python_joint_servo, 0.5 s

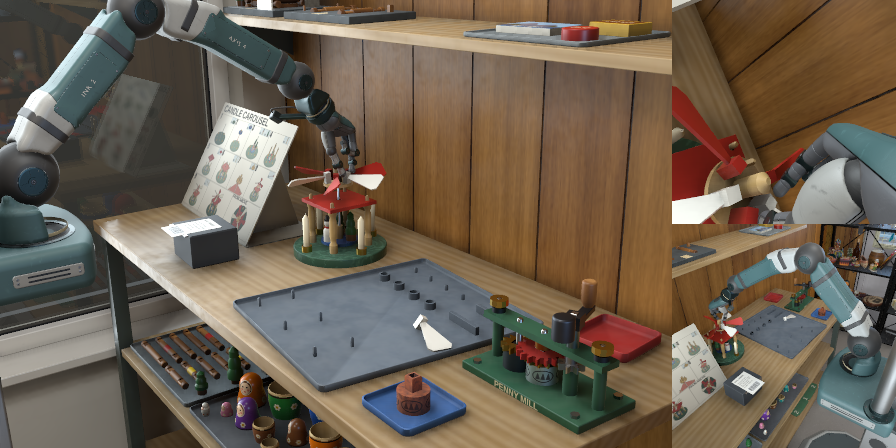R joints -4 35 86 18 -22, 728 50 195, 10 -22 -97, 93 37 1, 9, tips 16 30 124, 16 63 125, 6 45 63. Torso joints 637. Base. Camera -173 -1428 637, 48 82 -31, 86 -51 -3
arm.servo_j([-0.073, 0.619, 1.509, 0.319, -0.387])
arm.gripper.move(0.009)
arm.move_thumb(0.016, 0.030, 0.124)
arm.move_index(0.016, 0.063, 0.125)
arm.move_middle(0.006, 0.045, 0.063)
torso.move(0.637)
base.move(0.000, 0.000, 0.000)

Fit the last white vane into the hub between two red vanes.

arm.servo_j([-0.016, 0.618, 1.396, 0.664, -0.098])
arm.gripper.move(0.008)
arm.move_thumb(0.016, 0.031, 0.124)
arm.move_index(0.015, 0.063, 0.125)
arm.move_middle(0.006, 0.045, 0.068)
